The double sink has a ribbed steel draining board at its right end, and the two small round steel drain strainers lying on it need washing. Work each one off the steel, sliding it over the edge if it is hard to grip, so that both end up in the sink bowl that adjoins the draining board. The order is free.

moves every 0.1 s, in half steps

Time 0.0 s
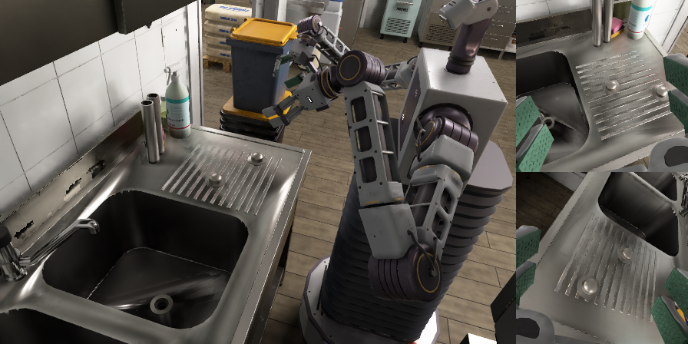C537 R538632565471558424405477518112e633657634 L522605461437560550544475586112e581640363

R502498500 L502498500
L498512506
L491536515498500500497
L481560523496500498500
L474578530494500498495
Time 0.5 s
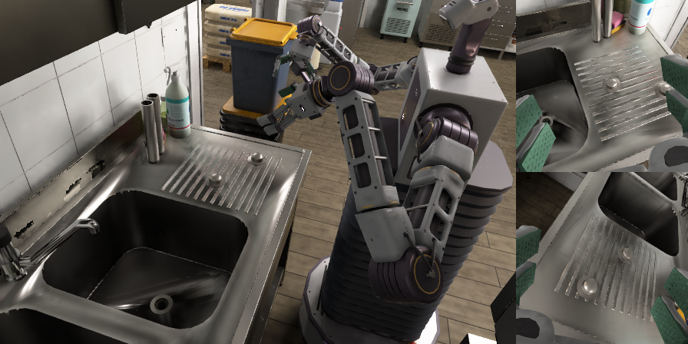C537 R538632565471558424405477518112e633657634 L518615465438562548544477587107e582642364

L472592534494500498500
L472596536494500496500
R504496500 L470594536494500496500e491506509
L466594538492500499494e479524521
L466592540492502497500e472538532
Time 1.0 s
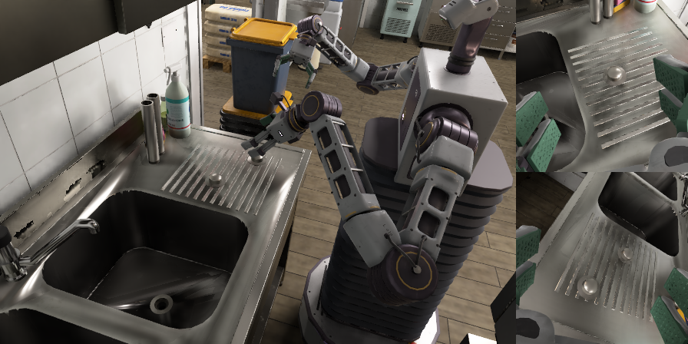C537 R538632565471558424405477518112e633657634 L509641475440566544544481588099e581645365

L467592542492502497495e469546542
L465590542492500497500
L461588547490500495495
L457582551486500493500
L453574555482502493497
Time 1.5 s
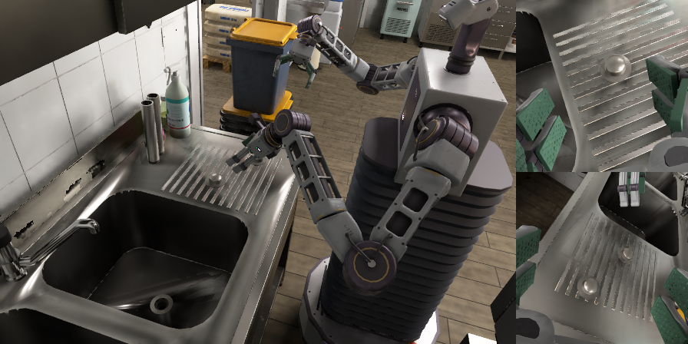C537 R538632565471558424405477518112e633657634 L498665488444574537544488589088e572658379

L448568561482502493500
L446564564484500493497
L446560564488500493500
L448558561488502495500
L457550551490502497500
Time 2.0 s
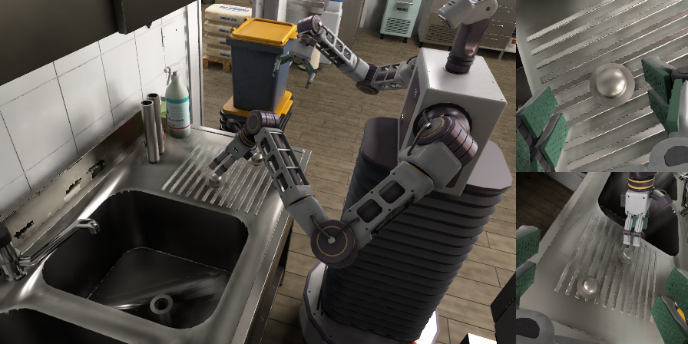C537 R538632565471558424405477518112e633657634 L483682505450582527545498589084e559666402

L468536538492500497500
L481518521
L495506508500500500497
hold
hold
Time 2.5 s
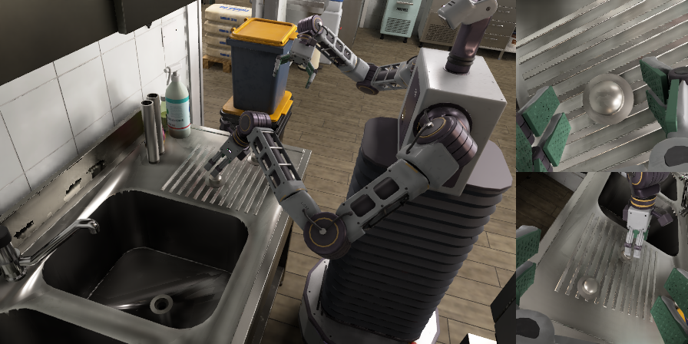C537 R538632565471558424405477518112e633657634 L479686509451583525545500589081e556667410

hold
L500496498
hold
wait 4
L504494498
hold
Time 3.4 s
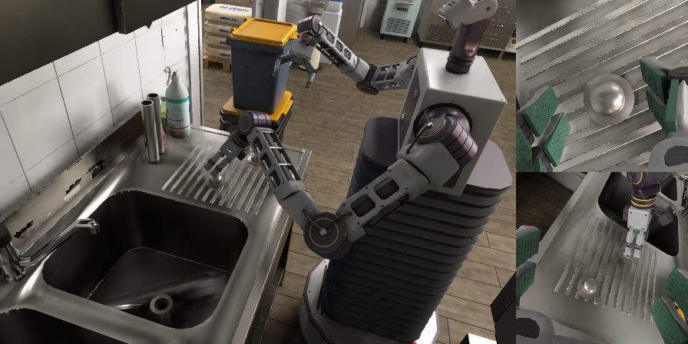C537 R538632565471558424405477518112e633657634 L479686509451583525545500589081e556667409

L502494498
hold
hold
L492516503
L484534507500500500497
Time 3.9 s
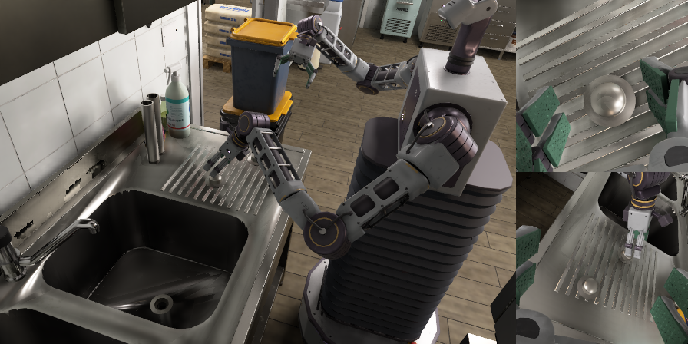C537 R538632565471558424405477518112e633657634 L478688509451583525545500589081e556667410

L483542509
L484536507500500502486
L490532505
L496526502
L500514500500500500500
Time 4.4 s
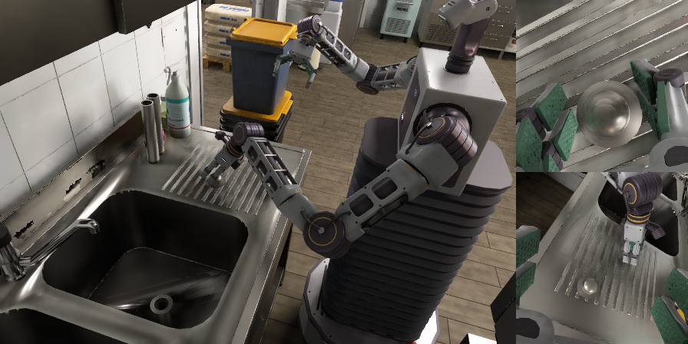C537 R538632565471558424405477518112e633657634 L475698511450583525545500589066e557669412

hold
hold
hold
L502496500500500500460
L502496500500500500460
L502494500500500500460
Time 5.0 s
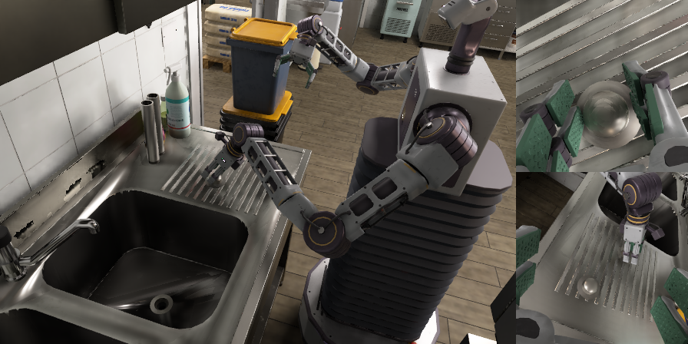C537 R538632565471558424405477518112e633657634 L475698511451583525545500589052e557669413

L500494500500500500460
L500496500500500500490
L502492498500500500490
L502470498500498500490
L499444492500494498500
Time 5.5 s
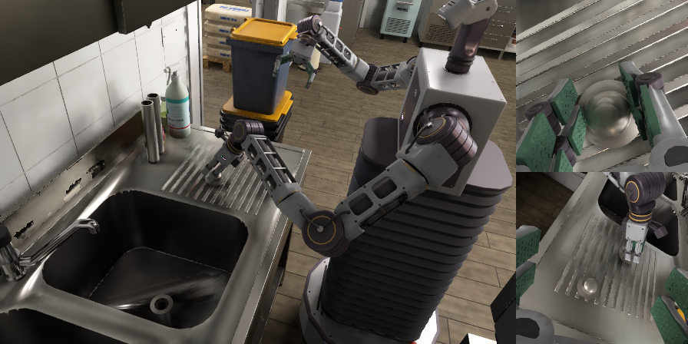C537 R538632565471558424405477518112e633657634 L474694511451584524544500590045e556669413

L494430468500490494500
L490430443499486492500
L483452417500486494500
L478478399498486494500e511488455
L477494389498488494500
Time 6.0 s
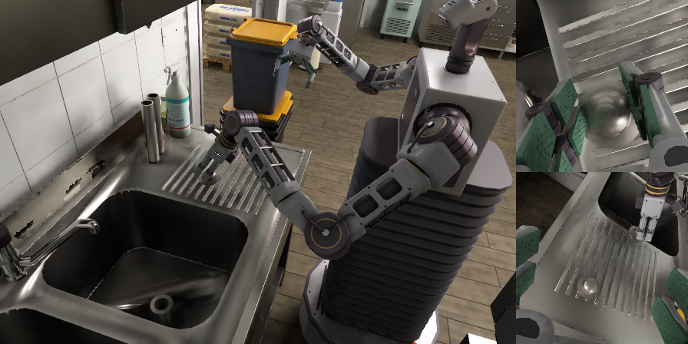C537 R538632565471558424405477518112e633657634 L470682492453587518533499594045e555663406

L477496391498488494500
L477496391498488494500
R502498500 L477494391498488494500
L479494393498488494500
L479498395498488494500
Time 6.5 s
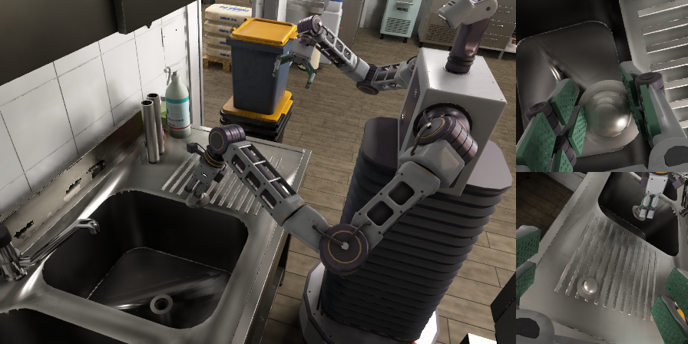C537 R538632565471558424405477518112e633657634 L464682463456589511522498597045e560658391

L479510397498486494500
L480526401498484494500
L485554419498484494500e517508487
L490578443498484494500
L498594470498486494500
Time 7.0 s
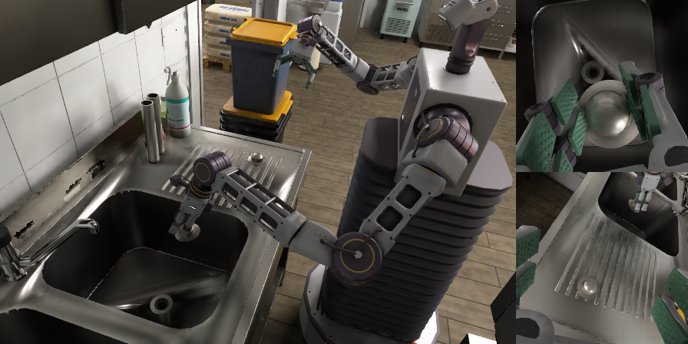C537 R538632565471558424405477518112e633657634 L459694443461592505510499600045e565657384

L501594490498488496500
L504578500498492496500
L506558502498494498500
L504526502
L504506500500498500500
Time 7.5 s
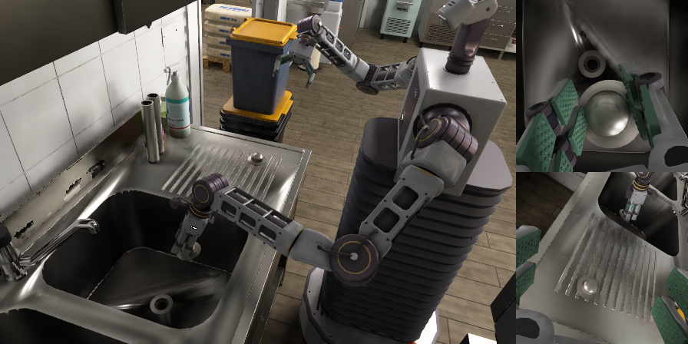C537 R538632565471558424405477518112e633657634 L459713441463593501502500600045e566662387

L502496500
hold
hold
hold
hold
L502496502
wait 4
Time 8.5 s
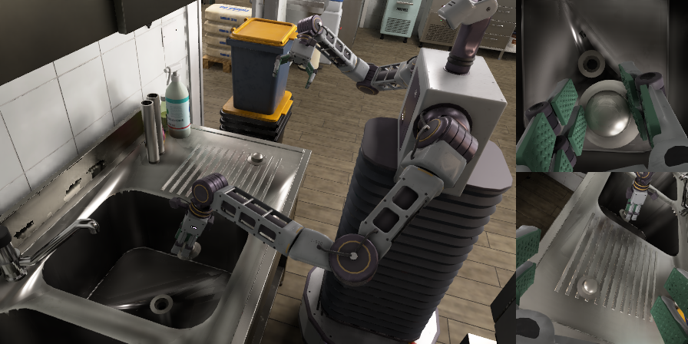C537 R538632565471558424405477518112e633657634 L459713442463593501502500600045e566662388

L502494502e490482495
Le485468487
Le485464487
Le485468491
Le485468491
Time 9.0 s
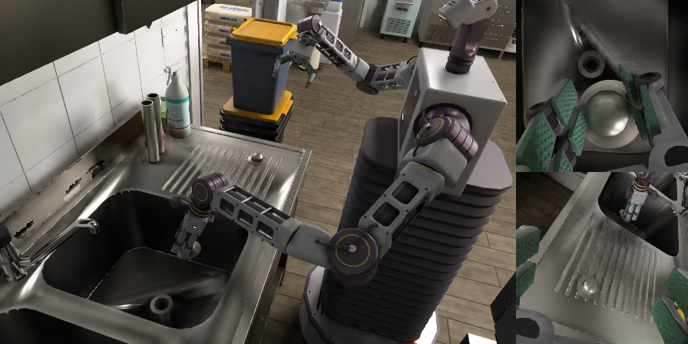C537 R538632565471558424405477518112e633657634 L459712442463593501502500600045e564655384

Le486470493
Le486470495
Le488470495
Le488472497
L500494500e488474499
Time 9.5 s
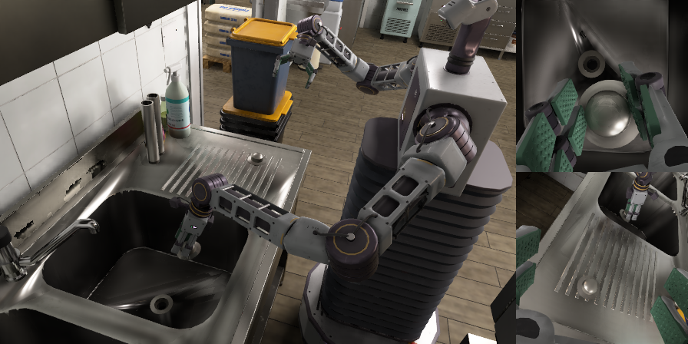C537 R538632565471558424405477518112e633657634 L459713442463593501502500600045e561646381

Le486474501
Le488474501
Le488474501
Le488474501
Le488476503
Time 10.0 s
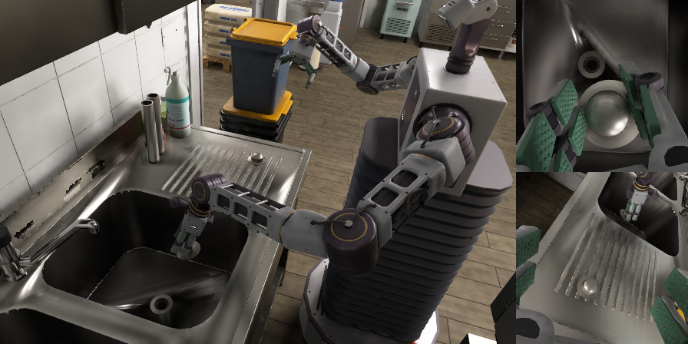C537 R538632565471558424405477518112e633657634 L458712442463593501502500600045e558639380

Le490476503
Le488476505
L502496502e488476505
Le486476507
Le488478507
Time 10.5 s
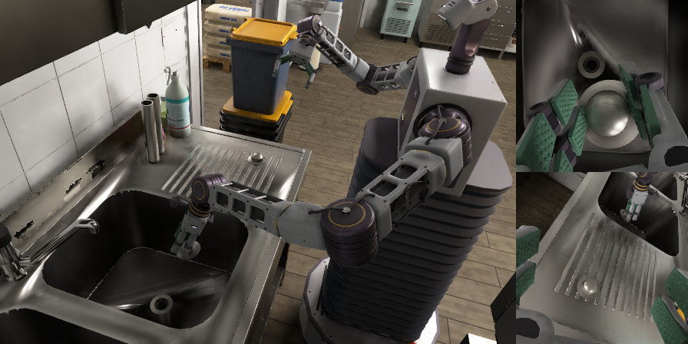C537 R538632565471558424405477518112e633657634 L459712442464593500502500600045e556632380

Le488474507
Le487476509
Le490478507
Le492484506
hold
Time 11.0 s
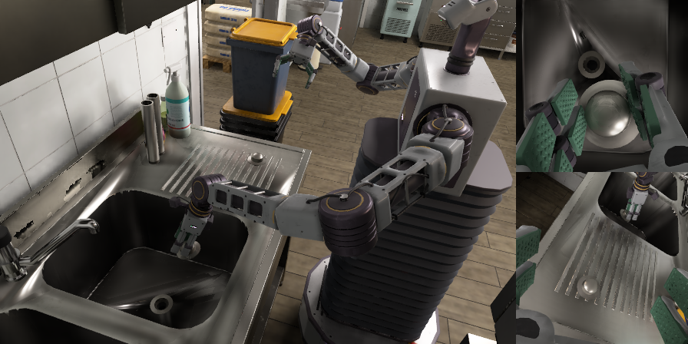C537 R538632565471558424405477518112e633657634 L459712442464593500502500600045e554625381

hold
hold
L502524502502502498500
L502554502502502494500e480514527
L502582500499500490500e474528540
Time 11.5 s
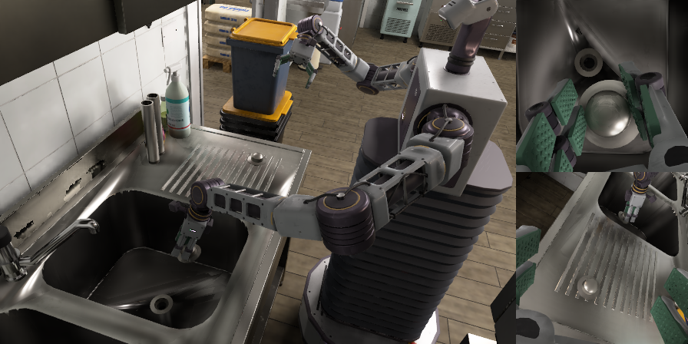C537 R538632565471558424405477518112e633657634 L459719442466594501503499600045e553627383

L500594500499500488500e473540548
L504604500499500488500
L502606500499500488500
L502602500499500488500
L504600500499500488500
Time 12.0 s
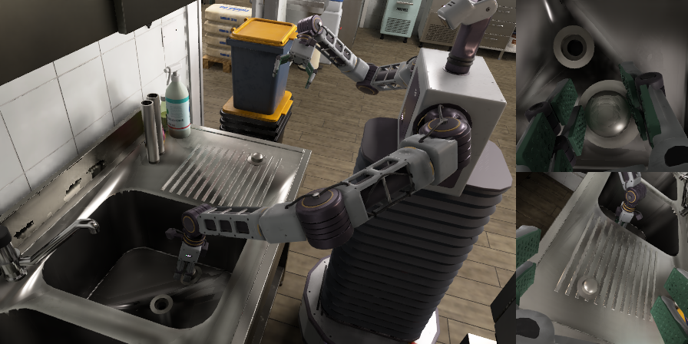C537 R538632565471558424405477518112e633657634 L458744442477597501502500600045e547639397

L504588500499500490500
L504572500499500492500
L502552500500500496500
L504536500
L504528500
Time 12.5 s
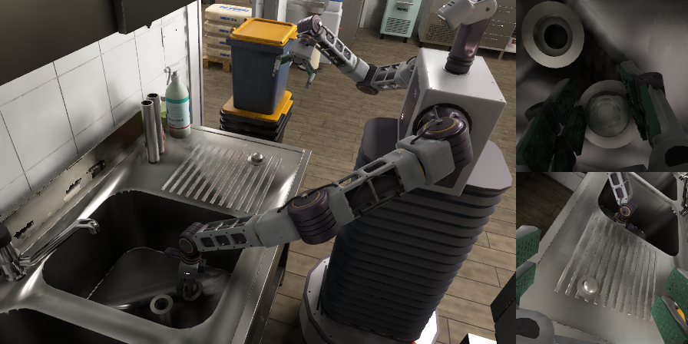C537 R538632565471558424405477518112e633657634 L458765442484599501503500600045e545651411

L504526500
L502514500
L502504500500500500521
hold
hold
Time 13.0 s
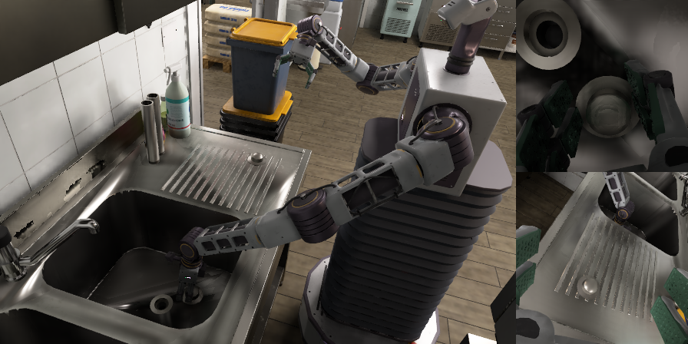C537 R538632565471558424405477518112e633657634 L458769442484599501503500600063e546654414

hold
hold
hold
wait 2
L504470500500502502500
L502440500500504502500
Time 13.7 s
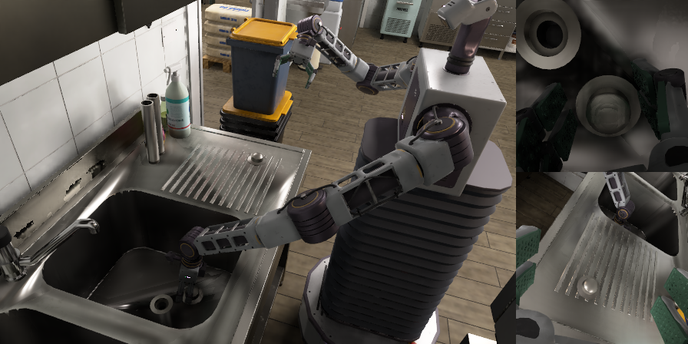C537 R538632565471558424405477518112e633657634 L458768442484599501503500600066e546653412

L500412500502508504500
L500396502502510504503
L502388500502510506500
L500386502504510506500e509444447
L500386500504510504500e509444455
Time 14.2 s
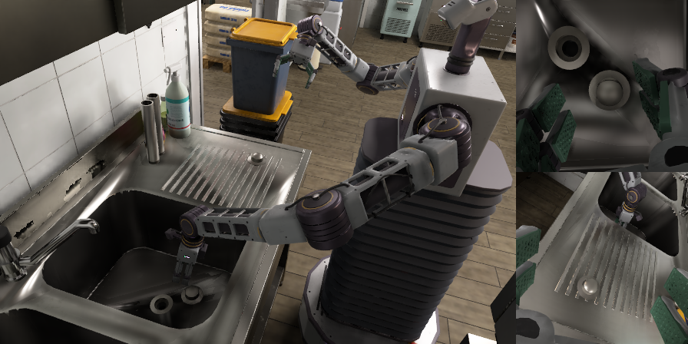C537 R538632565471558424405477518112e633657634 L458744442479598504511498599069e547637394

L500386500502510504500
L502388502502510504500
L500386502502510504500
L500386500502512504503
L502388502502512504500
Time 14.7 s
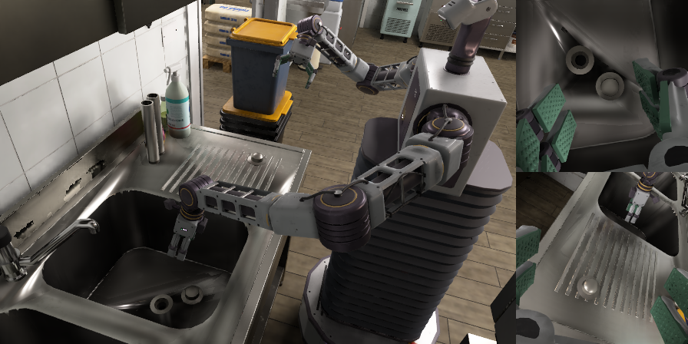C537 R538632565471558424405477518112e633657634 L458712442475596509521497598070e552625383

L505386508502510504500
L507388516502510506500
L518396531502514506500
L527408548504516506503e505472492
L539426570505516508500
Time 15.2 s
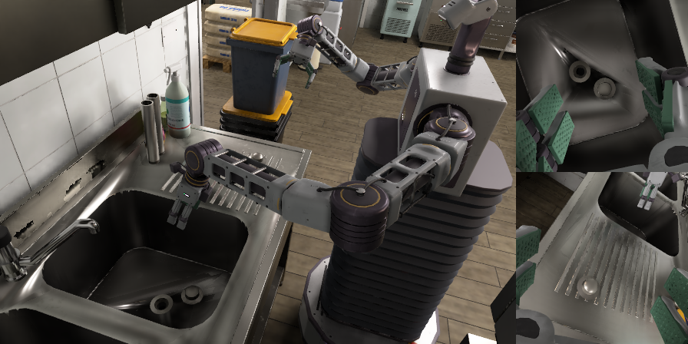C537 R538632565471558424405477518112e633657634 L461684448471595514533496594076e557617377

L547448583505516510500
L552472591505516508500
L554486595503516508500
L556494597503514508500
L556498597504514506503
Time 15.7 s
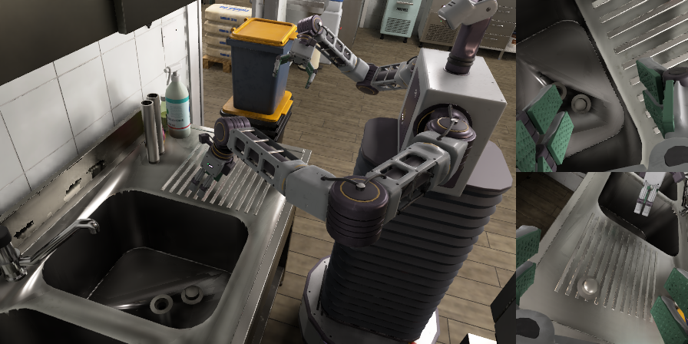C537 R538632565471558424405477518112e633657634 L475677472466591522546497588075e555616379

L556500597504514506500e474498530
L556500597505514508500
L554498597505514508500
L556500597504514506500
L556500595502514506500
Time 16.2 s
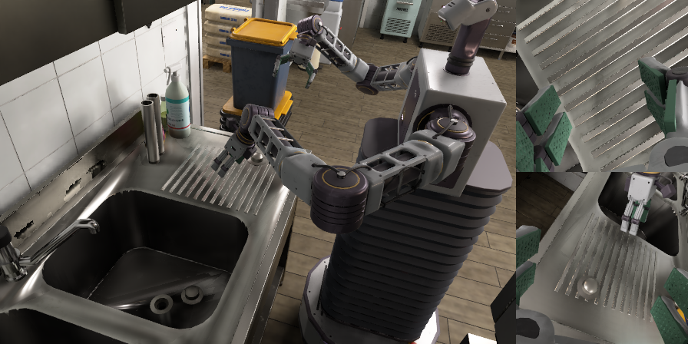C537 R538632565471558424405477518112e633657634 L488678496464589528557497582078e548617388

L558500596503514508500
L556500595505514508503e468504558
L558500594505514508500e468504564
L556502595505514508500e470506564
L556512595504514506500
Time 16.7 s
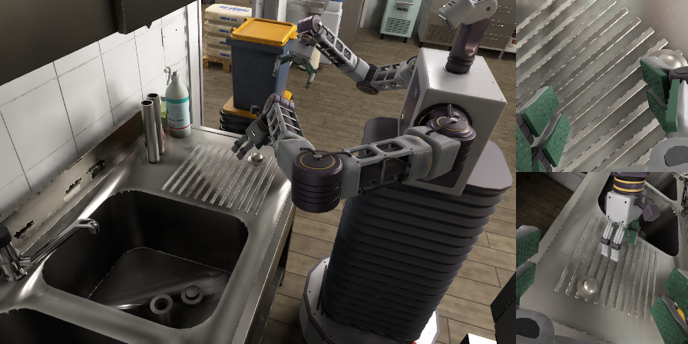C537 R538632565471558424405477518112e633657634 L504679524462585536568499573081e539619404

L552520589502510504500
L547528577502504502500
L538526560502502502500
L527520538
L513510517
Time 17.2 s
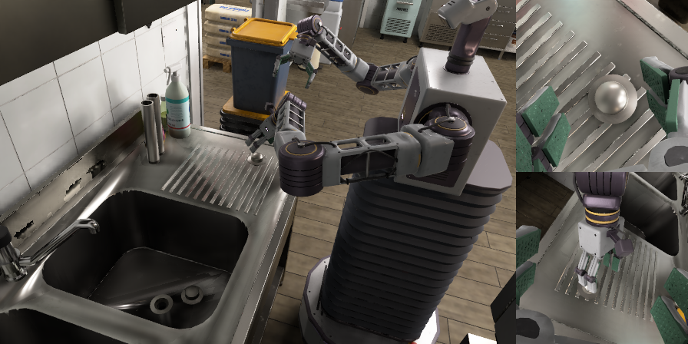C537 R538632565471558424405477518112e633657634 L515685542462584539571500570081e535624420

hold
hold
hold
L502496498
hold
L502496496
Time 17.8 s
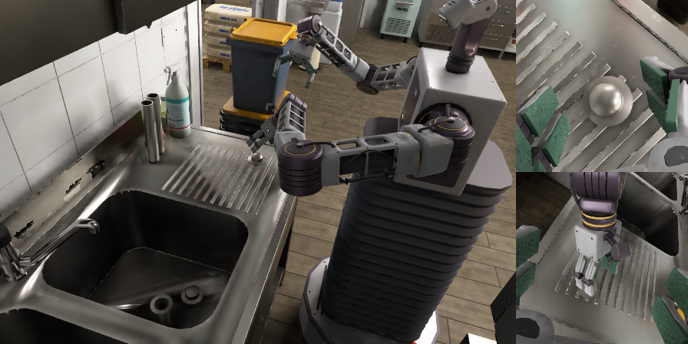C537 R538632565471558424405477518112e633657634 L516686544462584539571500570081e535625421

hold
L502498496
hold
hold
hold
L494512502
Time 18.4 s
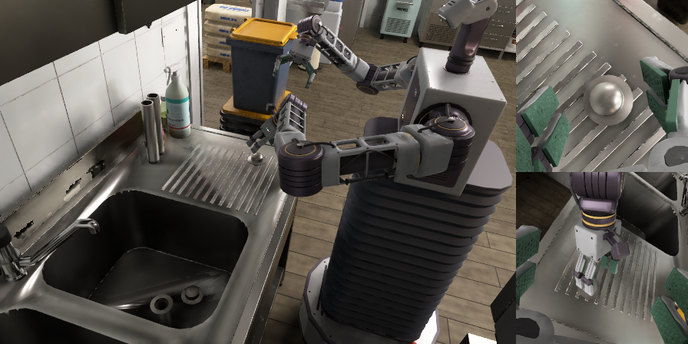C537 R538632565471558424405477518112e633657634 L516686543462584539571500570081e535625421

L487526509500500500496e497506518
L485534509
L488530507500500500486
L492528503
L496522502
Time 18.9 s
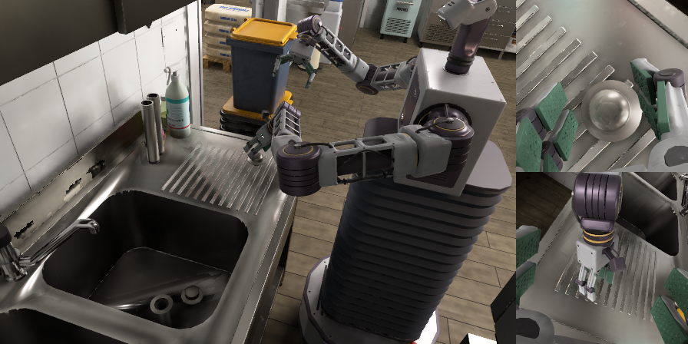C537 R538632565471558424405477518112e633657634 L512695546462584539571500570066e534628424

L500512500
hold
hold
L500504500
L500512502
L502510502
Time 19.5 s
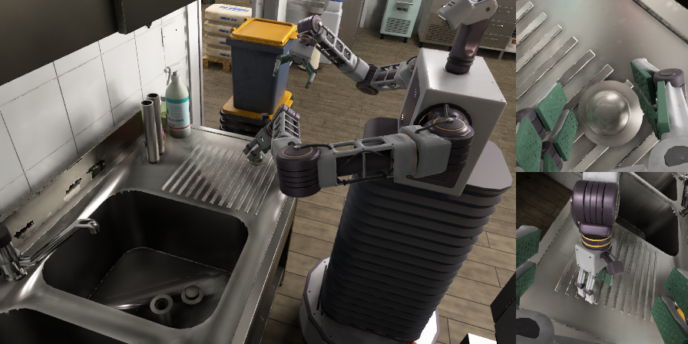C537 R538632565471558424405477518112e633657634 L512698547462584539571500570066e535630425

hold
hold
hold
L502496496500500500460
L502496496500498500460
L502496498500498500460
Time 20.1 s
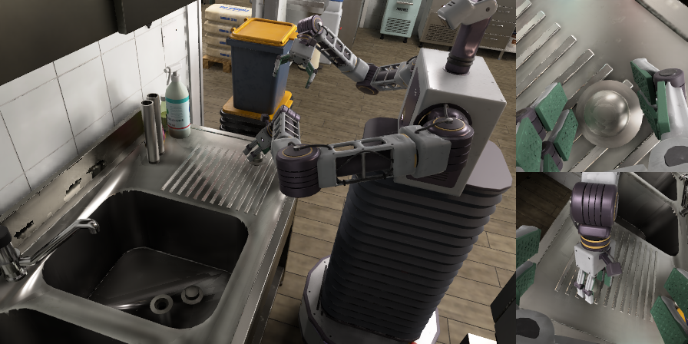C537 R538632565471558424405477518112e633657634 L512698547462584539571500571066e535630425

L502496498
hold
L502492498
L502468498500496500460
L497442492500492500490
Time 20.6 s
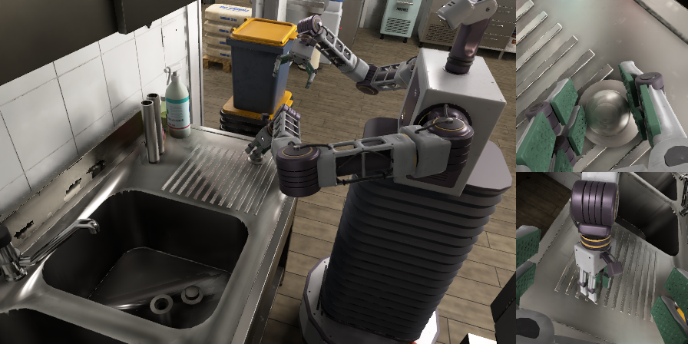C537 R538632565471558424405477518112e633657634 L512696547461584538570500572045e534629425

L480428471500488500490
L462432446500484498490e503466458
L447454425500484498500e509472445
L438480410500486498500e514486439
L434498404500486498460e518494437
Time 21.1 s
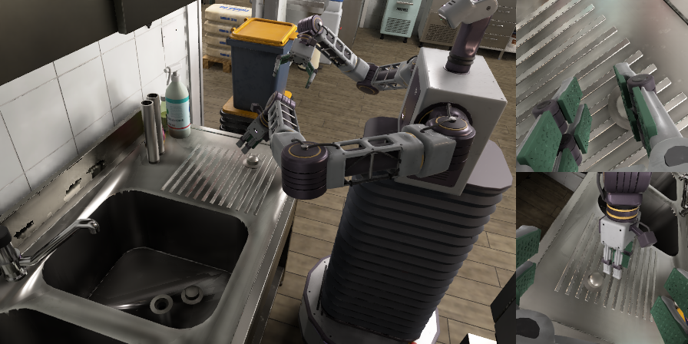C537 R538632565471558424405477518112e633657634 L503683534458584533561499579036e536622413

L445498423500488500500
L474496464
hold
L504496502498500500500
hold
